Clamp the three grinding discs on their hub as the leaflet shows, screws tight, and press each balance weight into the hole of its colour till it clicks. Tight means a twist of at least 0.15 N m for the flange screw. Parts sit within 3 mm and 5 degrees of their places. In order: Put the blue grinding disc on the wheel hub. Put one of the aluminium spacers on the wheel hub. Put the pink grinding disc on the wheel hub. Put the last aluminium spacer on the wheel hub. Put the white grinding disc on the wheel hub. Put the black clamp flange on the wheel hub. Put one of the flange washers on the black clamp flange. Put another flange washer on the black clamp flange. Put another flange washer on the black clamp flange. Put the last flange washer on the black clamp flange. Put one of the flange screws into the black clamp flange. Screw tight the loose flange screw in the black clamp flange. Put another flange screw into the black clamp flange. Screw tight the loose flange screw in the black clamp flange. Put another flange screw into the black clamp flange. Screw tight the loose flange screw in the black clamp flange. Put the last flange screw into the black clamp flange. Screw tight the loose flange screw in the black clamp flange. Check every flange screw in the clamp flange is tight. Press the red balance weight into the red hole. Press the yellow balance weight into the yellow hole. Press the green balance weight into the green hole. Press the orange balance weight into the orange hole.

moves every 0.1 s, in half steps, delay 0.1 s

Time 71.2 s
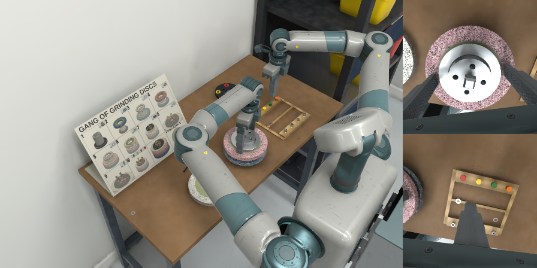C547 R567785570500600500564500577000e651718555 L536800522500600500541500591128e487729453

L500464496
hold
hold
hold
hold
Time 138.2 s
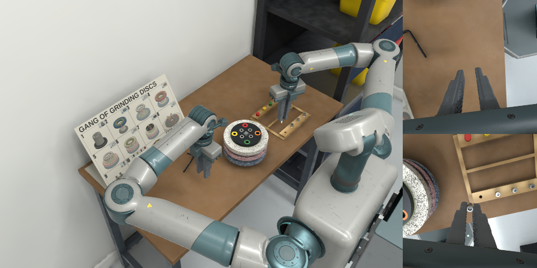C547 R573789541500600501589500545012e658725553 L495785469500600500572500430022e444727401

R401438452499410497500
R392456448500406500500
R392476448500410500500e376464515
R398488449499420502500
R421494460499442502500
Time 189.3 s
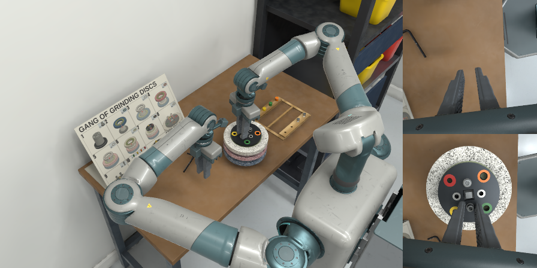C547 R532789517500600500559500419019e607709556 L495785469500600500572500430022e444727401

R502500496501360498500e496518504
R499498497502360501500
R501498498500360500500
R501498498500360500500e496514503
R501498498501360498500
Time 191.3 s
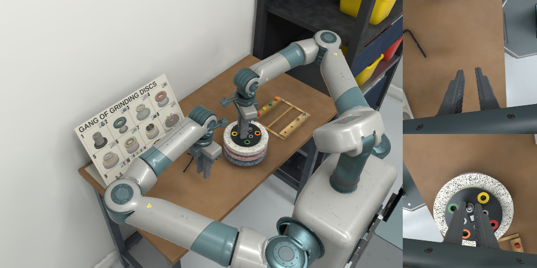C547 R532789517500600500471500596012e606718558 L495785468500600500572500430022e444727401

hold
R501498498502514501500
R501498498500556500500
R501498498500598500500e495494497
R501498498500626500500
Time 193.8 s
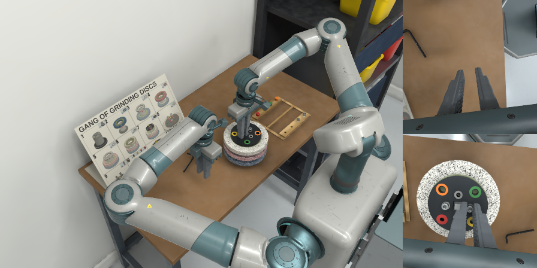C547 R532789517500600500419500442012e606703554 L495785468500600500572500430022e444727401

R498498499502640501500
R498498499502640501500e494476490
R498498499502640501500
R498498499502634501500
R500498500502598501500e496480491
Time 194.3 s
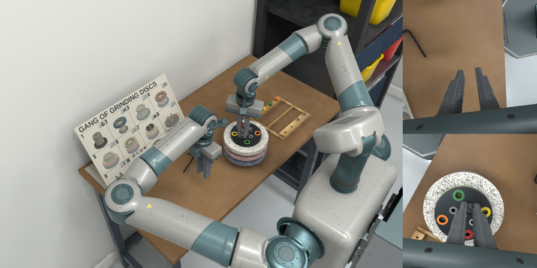C547 R532789517500600500409500542012e606698552 L495785468500600500572500430022e444727401

hold
R500498500502518501500
hold
hold
hold
R500498500502500501510
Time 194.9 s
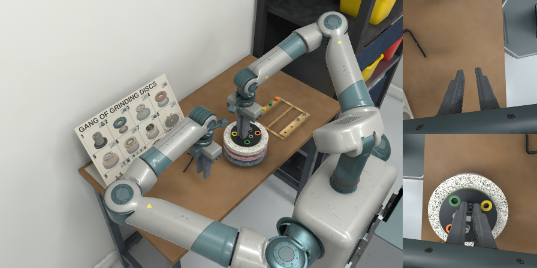C547 R532789517500600500428500569012e605695551 L495785468500600500572500430022e444727401

R500498500500500500508
R501498498
hold
R502498496502478501500
R502498496502434501500
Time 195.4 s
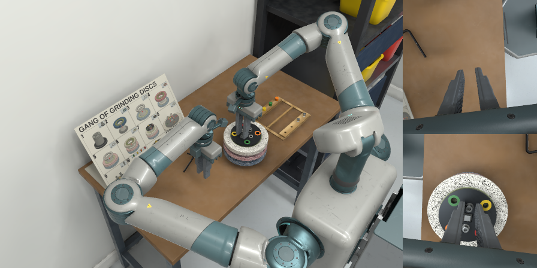C547 R532789517500600500428500569020e606695551 L495785469500600500572500430022e444727401

R501498498500392500500
R501498498500370500500e499526511
R501498498500362500500
R501498498502360501500
R501498498500360500500e498524508
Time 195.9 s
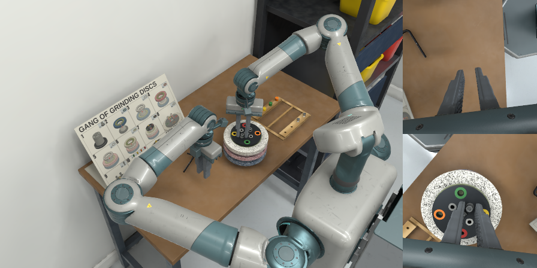C547 R532789517500600500400500493020e606701554 L495785469500600500572500430022e444727401

R501498498500360500500
R501498498500360500500
R501500498502360501500e497520505
R499498497502360501500
R501498498503360499500
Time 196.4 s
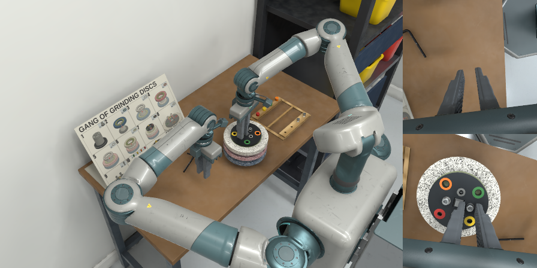C547 R532789518500600500448500415020e607705555 L495785469500600500572500430022e444727401

R502498496501362498500
R501498498501362498500e496524507
R499498497500360500500
R499498497500360500500e500514504
R502498496500360500500
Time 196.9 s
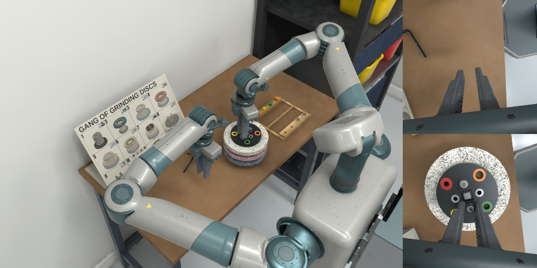C547 R532789518500600501548501412020e607709556 L495785469500600500572500430022e444727401

R502498496501360498500
R501498498501360498500e496518504
R501500498501360498500
R501500498500360500500
R499498497500360500500e496514503
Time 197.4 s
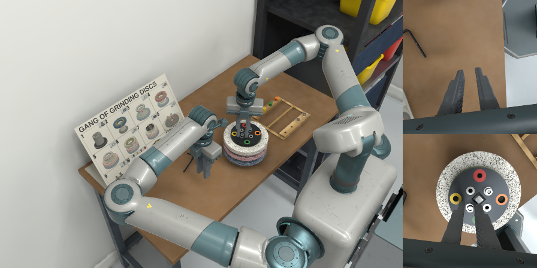C547 R532789518500600500600500499020e607713557 L495785469500600500572500430022e444727401

R501498498500360500500
R501498498501360498500
R502498496503360499500e492518503
R499498497502360501500
R501498498500360500500e495516502
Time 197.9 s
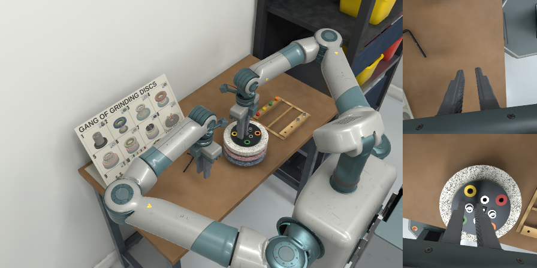C547 R532789518500600500550500587020e606716558 L495785469500600500572500430022e444727401

R501498498500372500500
R501498498500412500500
hold
hold
hold
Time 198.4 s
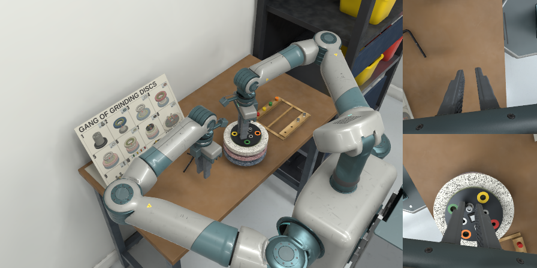C547 R532789518500600500472500596020e607719559 L495785469500600500572500430022e444727401

hold
R502498496502500501480
hold
hold
hold
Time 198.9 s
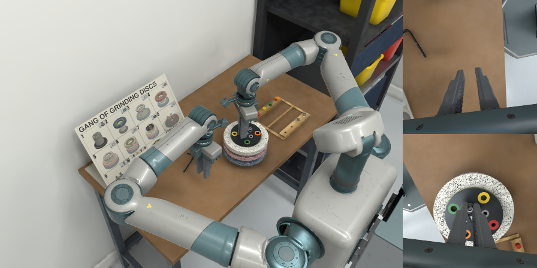C547 R532789517499600500472500596010e607719559 L495785468500600500572500430022e444727401

R500498500500510500500
R500498500500550500500e493492496
R500498500500596500500
R501498498500626500500e496482496
R501498498500638500500
R501498498500640500500
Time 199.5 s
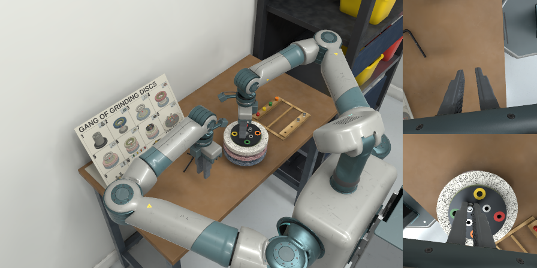C547 R532789517499600500516500599010e607717558 L495785468500600500572500430022e444727401

R501498498500640500500e497484496
R501498498500640500500
R499498497499640502500
R499498497499640502500e497486496
R499498497499640502500
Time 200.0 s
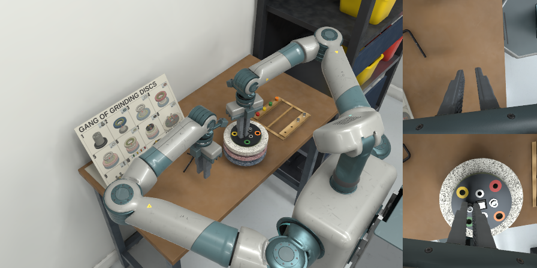C547 R532789517500600501594500534010e606714557 L495785468500600500572500430022e444727401

R499498497499640502500
R499498497499640502500e500482496
R499498497499640502500
R499498497501640503500
R499498497502640501500e496484496
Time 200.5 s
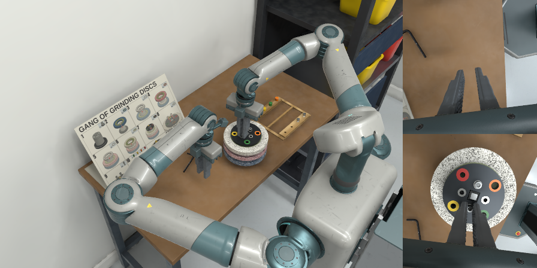C547 R532789517500600500576500435010e606710556 L495785469500600500572500430022e444727401

R499498497502640501500
R498498499502640501500e498478495
R498498499501640503500
R498498499501640503500
R498498499501640503500e496482494
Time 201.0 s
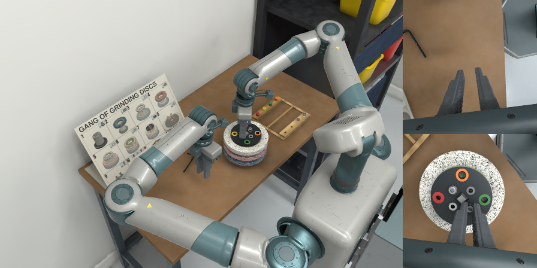C547 R532789517500600500471500404010e606706555 L495785468500600500572500430022e444727401

R498498499502640501500
R498498499502640501500e495478493
R498498499502640501500e496476491
R498498499502640501500
R498498499502640501500e494474490
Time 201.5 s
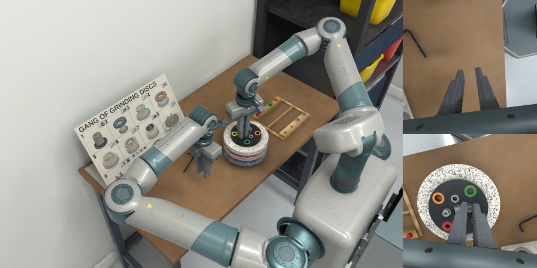C547 R532789517500600500405500468010e606702554 L495785468500600500572500430022e444727401

R498498499502640501500
R500498500502636501500
R500498500502602501500e495484493
R500498500502556501500
hold
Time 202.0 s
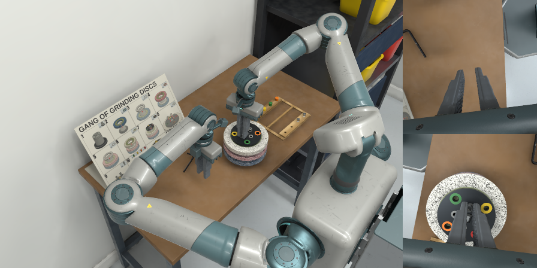C547 R532789517500600500422500562010e606697552 L495785468500600500572500430022e444727401

hold
hold
R500498500502500501510
R500498500502500501509
R501498498500496500500
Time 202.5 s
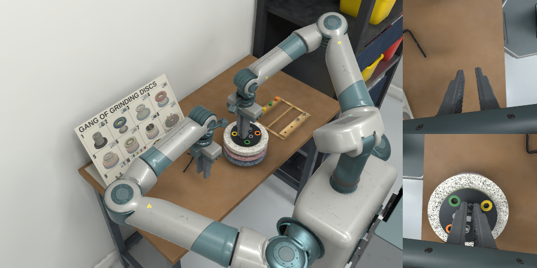C547 R532789517500600500428500569021e605696552 L495785468500600500572500430022e444727401

R502498496500460500500
R502498496500416500500e499514506
R502498496500380500500
R501498498500366500500
R499498497500362500500e498524508
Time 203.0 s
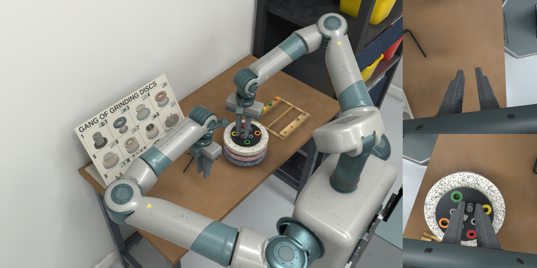C547 R532789517500600500407500536019e606698552 L495785469500600500572500430022e444727401

R501498498500360500500
R501498498500360500500
R501498498502360501500
R501498498502360501500e495524506
R499498497500360500500
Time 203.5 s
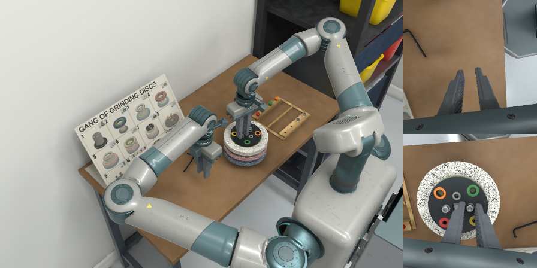C547 R532789518500600500422500437019e607704555 L495785468500600500572500430022e444727401

R501498498501360498500e497516505
R502498496500360500500
R501498498500360500500
R502498496500360500500e497520505
R499500497501360498500
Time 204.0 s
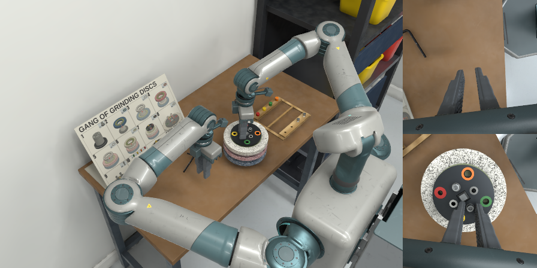C547 R532789517500600500517500401019e607708556 L495785468500600500572500430022e444727401

R499498497501360498500
R499498497500360500500e494520504
R501498498500360500500
R501498498500360500500e498514504
R502500496500360500500
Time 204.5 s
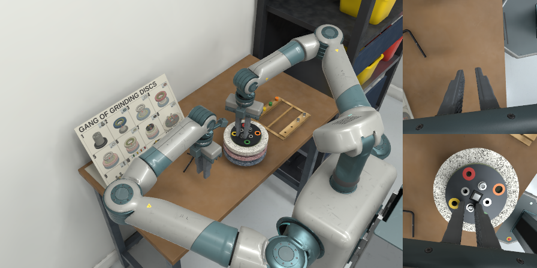C547 R532789517500600500594500466019e606712557 L494785469500600500572500430022e444727401

R502498496500360500500
R502498496501362498500e498514504
R501498498501362498500
R501498498503360499500
R499498497500360500500e498514504
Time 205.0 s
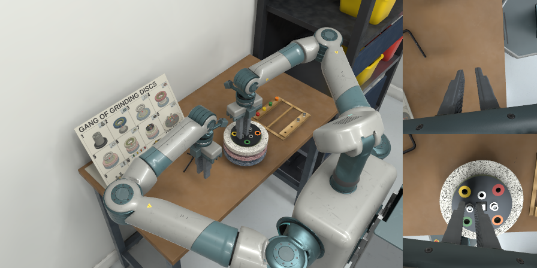C547 R532789517500600500576500565019e606715558 L495785469500600500572500430022e444727401

R501498498500360500500
R501498498500360500500
R501498498503386499500
R499498497502430501500
hold
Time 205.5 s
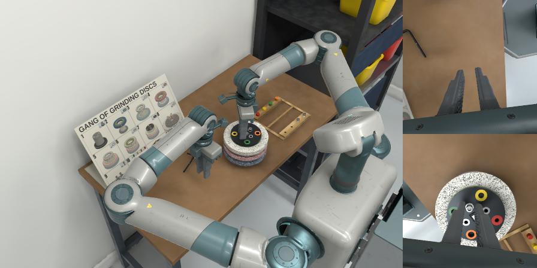C547 R532789518500600500484500599019e606719558 L495785469500600500572500430022e444727401

R502498496500492500500
hold
hold
R501498498500500500481
hold
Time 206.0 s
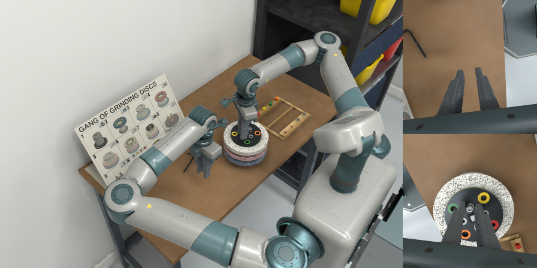C547 R532789517500600500472500596019e606719559 L495785469500600500572500430022e444727401

hold
hold
R501498498500508500500
R501498498500548500500e495492497
R501498498500592500500
R501498498500624500500e496482496
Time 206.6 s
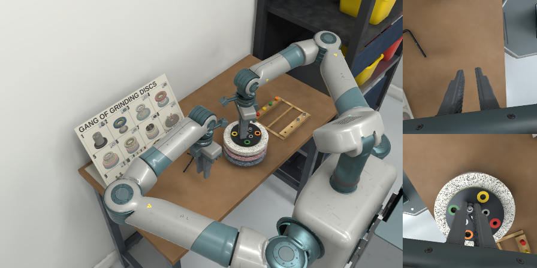C547 R532789517500600500495500600012e606718558 L495785469500600500572500430022e444727401

R501498498500636500500
R501498498500638500500
R501498498500640500500e497484496
R501498498500640500500
R501498498500640500500
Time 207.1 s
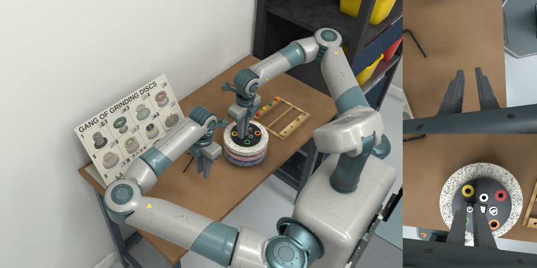C547 R532789517500600500577500563012e606716558 L495785468500600500572500430022e444727401

R499498497500640500500e499484497
R499498497500640500500
R499498497502640501500
R499498497502640501500e497484496
R499498497502640501500
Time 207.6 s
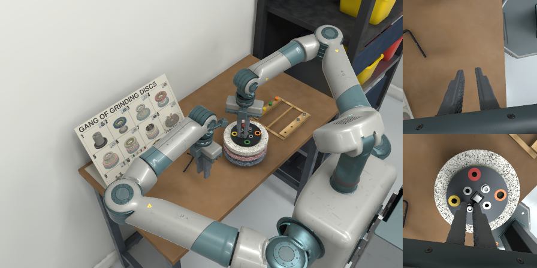C547 R532789517501600500593500464012e606712557 L495785469500600500572500430022e444727401

R499498497501640503500
R499498497501640503500e500482496
R498498499501640503500
R498498499502640501500
R498498499502640501500e496480494
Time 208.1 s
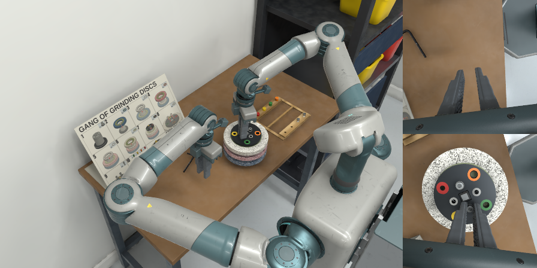C547 R532789517500600500515500401012e606708556 L495785469500600500572500430022e444727401

R498498499502640501500
R498498499502640501500
R498498499502638501500e496478494
R498498499502638501500
R498498499502640501500
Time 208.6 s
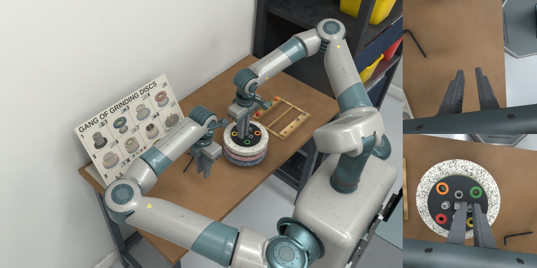C547 R532790517500600500421500438012e606704555 L495785469500600500572500430022e444727401

R498498499502640501500e494476490
R500498500502640501500
R500498500502640501500
R500498500502638501500e492476489
R500498500502606501500
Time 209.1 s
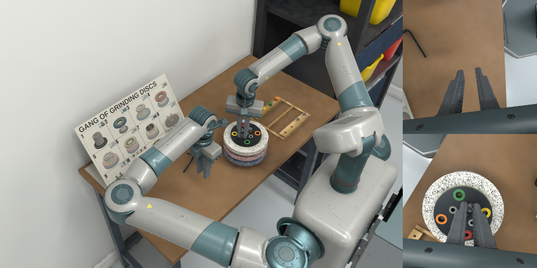C547 R532790517500600500407500538012e606699553 L495785468500600500572500430022e444727401

R500498500502560501500
R500498500502524501500
hold
hold
hold
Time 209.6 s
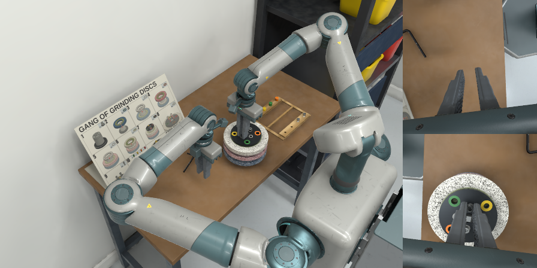C547 R532790517500600500428500569012e606697552 L495785468500600500572500430022e444727401

R500498500502498501510
R500498500502498501508
R501498498
hold
R502498496500486500500
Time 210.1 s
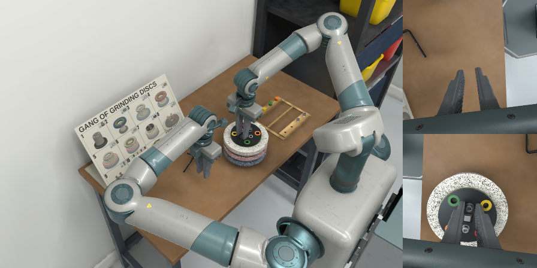C547 R532790518500600500428499569020e606696552 L495785469500600500572500430022e444727401

R502498496500444500500
R501498498501402498500e496518507
R501498498501374498500
R499498497501364498500
R499498497500362500500e498524508
